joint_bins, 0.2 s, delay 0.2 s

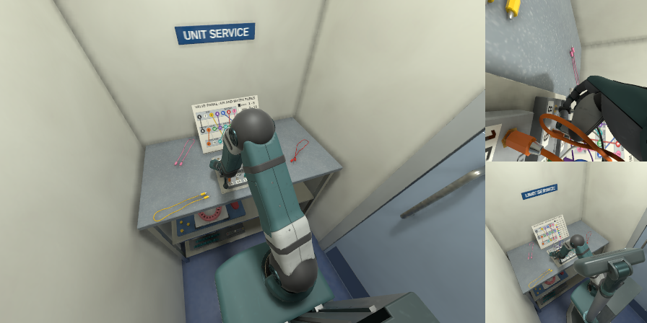R joints -8 36 121 -30 -52, 626 65 47, 49 -41 -77, 68 74 3, 1, tips 18 34 107, 19 57 108, 6 44 65. Torso joints 639. Base. Head -19 47. Camera 15 147 740, 65 -22 -73, -32 -95 0

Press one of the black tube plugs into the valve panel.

128 131 128 126 128 0 129 131 126 129 126 125 128 128 128 128 128 128 128 128 128
